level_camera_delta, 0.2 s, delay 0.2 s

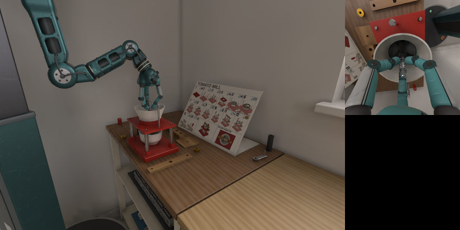R -104 213 765, -1 100 0, -99 -1 12, 14, tips 0 -15 151, 13 8 152, -13 8 152. Base. Camera 420, 0 32 95, 100 1 0

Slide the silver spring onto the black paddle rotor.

R500520500500500500497t500499500i501500500m499500500 B500500500
